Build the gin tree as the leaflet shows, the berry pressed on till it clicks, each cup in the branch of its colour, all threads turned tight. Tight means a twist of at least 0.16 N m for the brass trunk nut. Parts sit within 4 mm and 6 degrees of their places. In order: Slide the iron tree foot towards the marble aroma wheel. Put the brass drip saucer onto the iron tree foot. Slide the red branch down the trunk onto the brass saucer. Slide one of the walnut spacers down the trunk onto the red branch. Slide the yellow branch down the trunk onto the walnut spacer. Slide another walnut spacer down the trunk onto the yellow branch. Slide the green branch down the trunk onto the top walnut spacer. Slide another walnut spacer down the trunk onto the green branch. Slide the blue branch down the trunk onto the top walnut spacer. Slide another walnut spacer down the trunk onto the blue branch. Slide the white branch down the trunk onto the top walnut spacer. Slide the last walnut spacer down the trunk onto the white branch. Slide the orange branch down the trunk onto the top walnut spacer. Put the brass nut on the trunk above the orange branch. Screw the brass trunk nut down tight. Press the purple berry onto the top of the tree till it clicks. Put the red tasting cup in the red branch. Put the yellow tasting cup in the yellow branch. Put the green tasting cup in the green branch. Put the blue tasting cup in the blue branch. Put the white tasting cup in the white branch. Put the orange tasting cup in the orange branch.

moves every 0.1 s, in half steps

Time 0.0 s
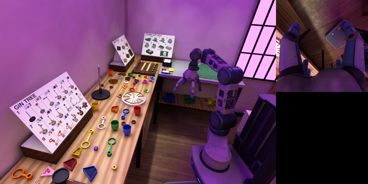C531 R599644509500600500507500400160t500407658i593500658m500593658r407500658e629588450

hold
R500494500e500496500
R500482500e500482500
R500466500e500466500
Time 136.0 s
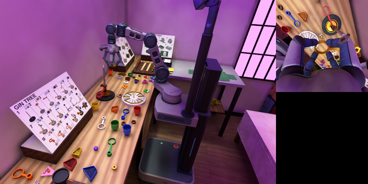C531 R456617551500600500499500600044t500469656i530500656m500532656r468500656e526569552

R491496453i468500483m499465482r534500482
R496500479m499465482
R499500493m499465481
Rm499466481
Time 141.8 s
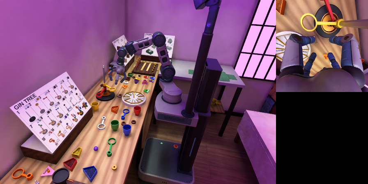C531 R463659567477597510496489599065t500458657i543500657m500542657r458500657e542568557

R505524613516480519500
R493532612516480519500
R471538603518480520500
R451544592521480524500
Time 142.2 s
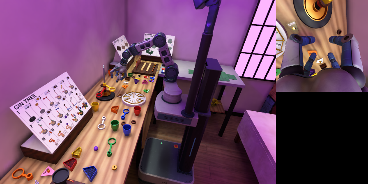C531 R459666590462591517484475596065t500458657i543500657m500542657r458500657e545570564

R432548576522482526500
R416552561521486528500
R408550544521488528500
R407546531519490527500
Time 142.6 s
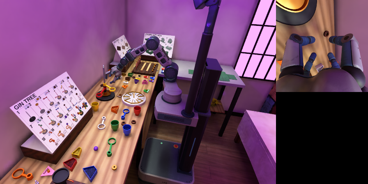C531 R441676603444579525480458589065t500458657i543500657m500542657r458500657e534579569

R420538517517494522500e443552507
R442528509511496515500
R468514504506498511500
R485508500
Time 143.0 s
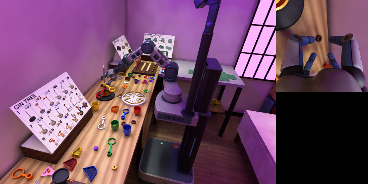C531 R431681605436571529482450585065t500458657i543500657m500542657r458500657e525587571

hold
hold
hold
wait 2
R499500497
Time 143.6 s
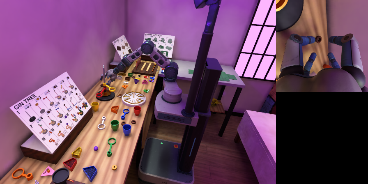C531 R430681605435571529483450585065t500458657i543500657m500542657r458500657e524587571

hold
hold
hold
R490504504i499500500m500499500r501500500
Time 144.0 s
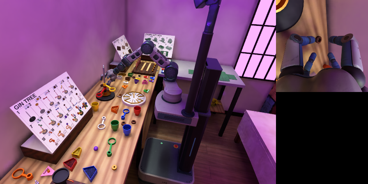C531 R430681605435571529483450585065t500458657i543500657m500542657r458500657e524587571

R476510510
R457520519
R444528525
R448534522
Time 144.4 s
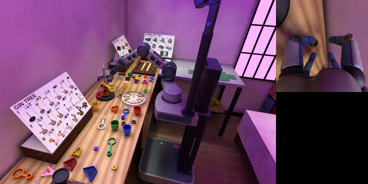C531 R420686609436571528483450585064t500458657i542500657m500541657r459500657e517593573

R459536515
R478528511
R491520505
hold
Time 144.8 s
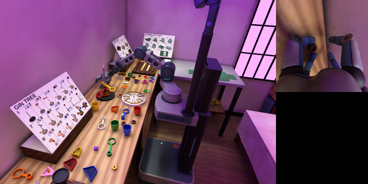C531 R416691611435571528483450585063t500459657i542500657m500541657r459500657e511599574

hold
Rr499500500
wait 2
Rt500504500i495500500m500495500r504500500
hold
Rt500504500r504500500
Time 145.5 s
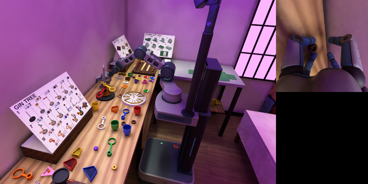C531 R416691611435571528483450585057t500462657i539500657m500538657r462500657e511599574

Rt500504500i495500500m500495500r504500500
Rt500503499i494500498m500494498r506500498
Rt500513496i479500493m500479493r520500493
Rt500519492i471500487m500471487r529500487
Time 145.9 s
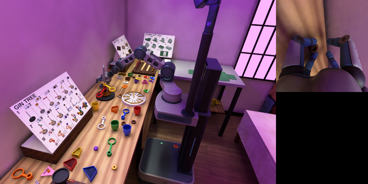C531 R416691611435571529483450585044t500466656i530500655m500530655r468500656e511599574

Ri476500489m500476489r525500489
R500494500t500515495i490500496m500490496r521500492
R500480500t500510498i505500504m500505504r515500495
R504456502t500507499i510500506m500510506r510500497
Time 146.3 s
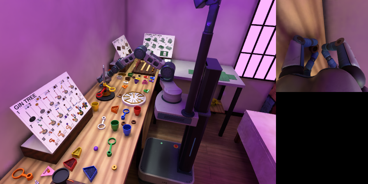C531 R416690611435571529483450585024t500468656i512500648m500511648r469500656e512598574

R510428502t500504499i512500506m500512506r507500498
R523406501t500503499i512500505m500512505r505500499
R539392501t500502499i510500503m500510503r503500499e567440491
R549388501t500501499i507500502m500507502r502500499
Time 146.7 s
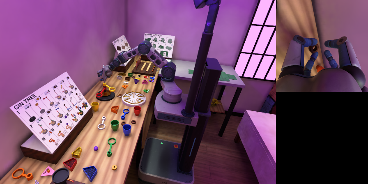C531 R421671611435570529483450585039t500467657i525500655m500525655r468500657e521587573

R555388499t500501500i506500502m500506502r501499500
R548386488t500501500r501499500
R541386474t500503500i499500500m500499500r504499499
R529388460r505499498
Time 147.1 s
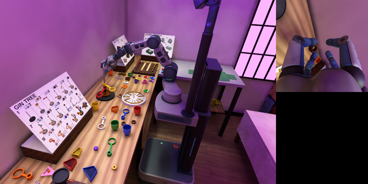C531 R431647608435570529483450585045t500466657i530500657m500530657r467500657e537575569

R517394444r505499498
R506398429i501500500m500501500r504499499
R497402419t500502499r502499499
R493408413i502500501m500502501r501499500
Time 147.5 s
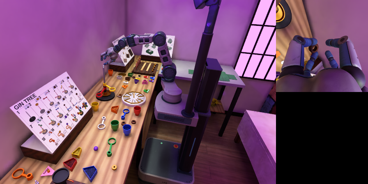C531 R434625595435570529483450585043t500467657i529500656m500529656r467500657e545568562

R491416407t500501500i502500501m500502501r501499500
R494434400
R495458392i502500500
R496482405m500501500
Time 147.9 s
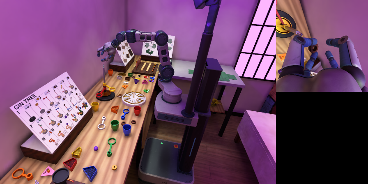C531 R432611574435571528483450585045t500466658i531500657m500530657r466500657e545565555

R496502431r501500500
R499508461m500501500
Rt500501500
R500500496
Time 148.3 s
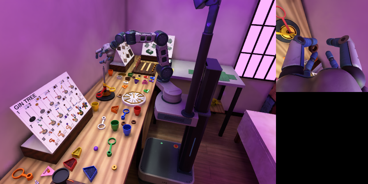C531 R432612565435571529483450585046t500466658i532500657m500531657r466500658e544565552

hold
hold
R502512501499500497500
R504526502500500496500e497512503
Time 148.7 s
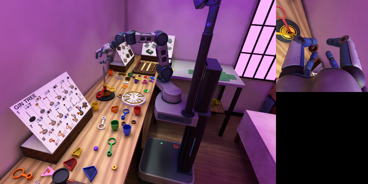C531 R432612564435571528483450585046t500466658i532500657m500531657r466500658e544565552

R502540501e500510500
R503548499
R501544498
R500536500
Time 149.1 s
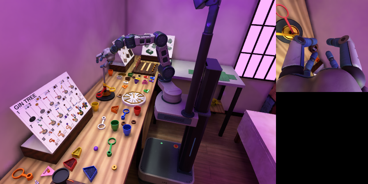C531 R432622564437572529482450585046t500466658i532500657m500531657r466500658e543566552

R502534501
R500542500
R499556497
R500566500
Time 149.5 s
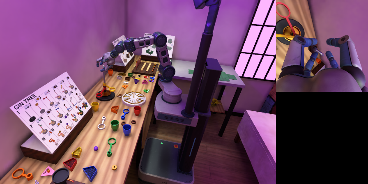C531 R432631564437572529482450585046t500466658i532500657m500531657r466500658e542567552

R502574501
R502574501
R500574500
R501570498
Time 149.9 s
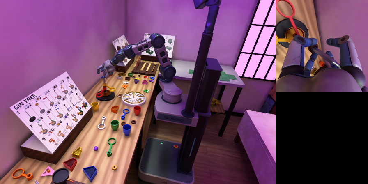C531 R432647565437572529482450585046t500466658i532500657m500531657r466500658e537570551

R500560500
R502546501
R502530501
R501520498
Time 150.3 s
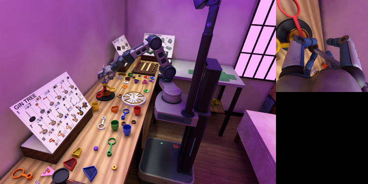C531 R433657565437572529482450585046t500466658i532500657m500531657r466500658e533572550

R500508500
R500502500
hold
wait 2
Rt500500499r501500500
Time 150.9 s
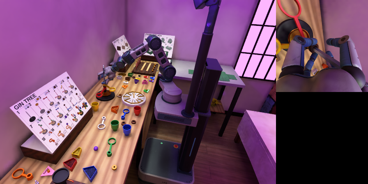C531 R433658564437572529482450585046t500466658i532500657m500531657r466500658e533572550

Rt500499500i501500500m500501500r499500500
Rt500496500i504500500m500504500r496500500
Rt500495500i506500500m500506500r494500500
Rt500491500i508500500m500510500r491500500
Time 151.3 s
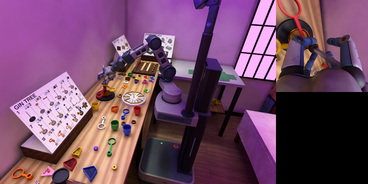C531 R433658564437572528482450585050t500464658i534500657m500533657r464500658e533572550

Rt500494500i507500500r494500500
hold
R503500499r500500499
R513496495
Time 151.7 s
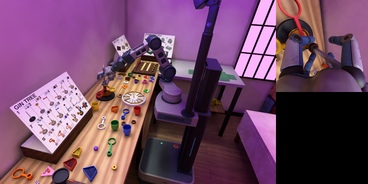C531 R433658564437572528482450585066t500457658i542500657m500542657r457500658e533572550

R529492488
R551486476499500497500
R567482463500498494500
R579478446500494485500
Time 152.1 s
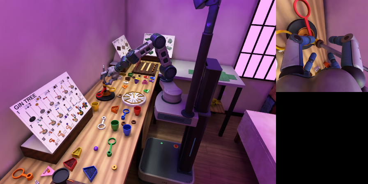C531 R442656559438573528480451585066t500457658i542500657m500542657r458500657e541569550

R582478432498490478500
R583476424499488471500
R583476420498486469500e543490501
R582478417499484467500e534494501
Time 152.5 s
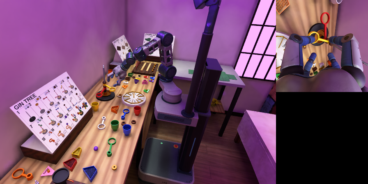C531 R460651544449583522465457583066t500457658i542500657m500542657r458500657e553565550

R581478414499480467500e522494500
R569482407502474468500
R557484400505464472500
R539490391513452475500
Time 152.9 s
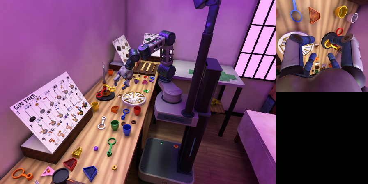C531 R476647525464592515441465573066t500457658i542500657m500542657r458500657e555564549

R519498387517442479500
R496506388521434485500
R478512396525432491500
R465518401526432494500
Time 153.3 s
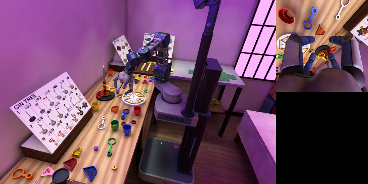C531 R476648502468594515412465533066t500457658i542500657m500542657r458500657e544565539

R461524400525432493500
R465532397522434489500
R473536393519436486500
R480542392515440485500
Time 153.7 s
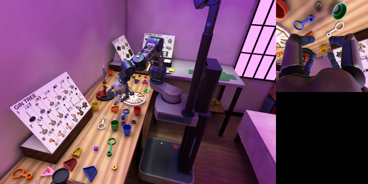C531 R469654480469594515406472482066t500457658i542500657m500542657r458500657e531569521

R484546392510446480500e452538422
R490548394505450478500
R493550396501452477500
R499552393499454476500
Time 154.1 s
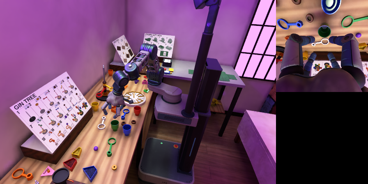C531 R467664457479597510417488446066t500457658i542500657m500542657r458500657e520578504

R500554394495456474500
R504552402493460475500
R503546415489466478500
R503534436490476483500
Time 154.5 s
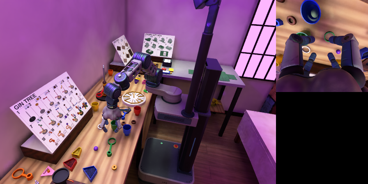C531 R467675436495600504435499424066t500457658i542500657m500542657r458500657e509587490

R502522460492484488500
R501510481
hold
hold
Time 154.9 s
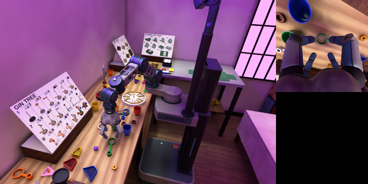C531 R468678430500600500441500419066t500457658i542500657m500542657r458500657e506591487

hold
hold
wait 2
R501500503
hold
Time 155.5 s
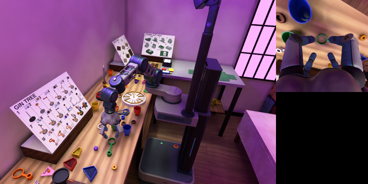C531 R468678430500600500440500420066t500457658i542500657m500542657r458500657e506590487

hold
hold
R500510500
R500524500
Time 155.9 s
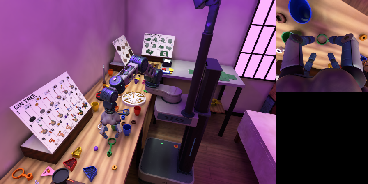C531 R468679430500600500440500420066t500457658i542500657m500542657r458500657e506591487

R502546501
R503560499e495530491
R500560500
R500552500
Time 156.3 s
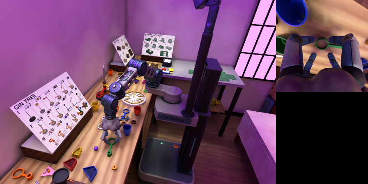C531 R468690430500600500440500420066t500457658i542500657m500542657r458500657e505596485

R500536500
R500522500
R499508502
hold
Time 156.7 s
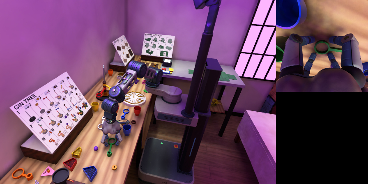C531 R468695430500600500440500420066t500457657i542500657m500542657r458500657e504598484

R500502500
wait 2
Rt500512500i489500500m500489500r511500500
hold
Rt500508500i493500500m500493500r507500500
Rt500510496i486500495m500485495r514500495
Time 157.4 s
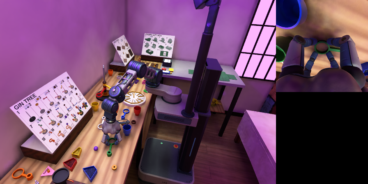C531 R468695430500600500440500420049t500466658i534500657m500534658r466500657e504598484

Rt500517492i474500488m500473488r526500488
Rt500523489i465500482m500464481r535500482
R501494503r534500482
R501482503
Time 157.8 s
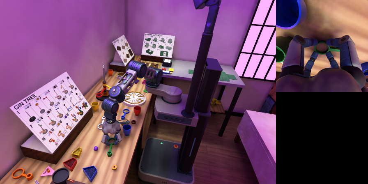C531 R468696430500600500440500420044t500469656i532500656m500532657r468500656e504598484

R500460504
R502434512500504500500
R507418535500510500500
R513416564501518498500
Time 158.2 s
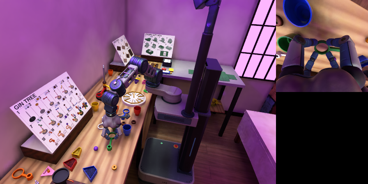C531 R469683434500600500438500422044t500469656i532500656m500532657r468500656e507591489

R515420584501524498500
R516424593501526498500
R515426595501526498500
R512426596501526498500
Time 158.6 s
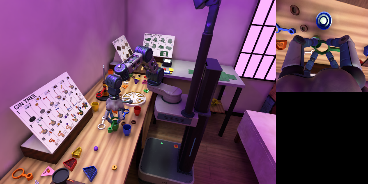C531 R472669450500600500426500432044t500469656i532500656m500532657r468500656e514579507

R505430597501526498500e538464581
R499432601503526499500e539474574
R492436603503526499500
R486436602500526500500
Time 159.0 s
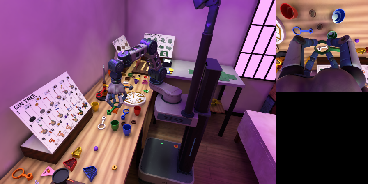C531 R472652473500600500413500450044t500469656i532500656m500532657r468500656e522572523

R481442605500524500500
R476444605501524498500
R474446606501524498500
R474450606501526498500
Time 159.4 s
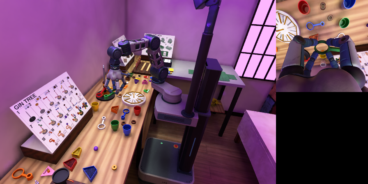C531 R468640495500600499406500466044t500469656i532500656m500532657r468500656e528568536

R475452607502526501500
R478456610502528501500
R480458611500528500500
R482460612500530500500
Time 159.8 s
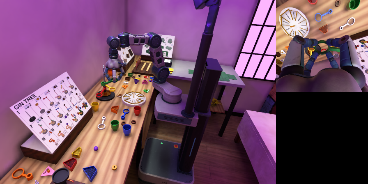C531 R463631519500600499401500486044t500469656i532500656m500532657r468500656e531567544

R486464613503530499500
R488466612503530499500
R490468613500532500500
R491470615500532500500
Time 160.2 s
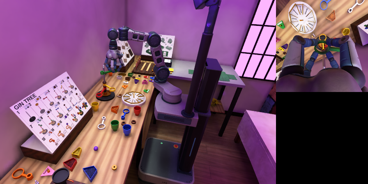C531 R461624540500600500400500505044t500469656i532500656m500532657r468500656e532567550

R493474612500532500500
R494476608500532500500
R496480589502526501500t500520491m500465481
R497486564502518501500
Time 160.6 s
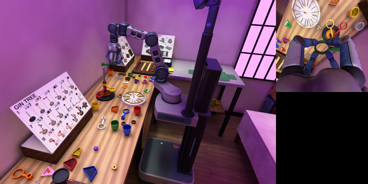C531 R460618563501600499404501528044t500469656i531500656m500532657r468500656e529568556

R499494534502510501500
R499498513
hold
hold
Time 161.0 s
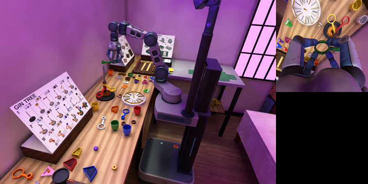C531 R459617570500600500406500534044t500469656i531500656m500532657r468500656e528568558

hold
hold
R498500499
hold
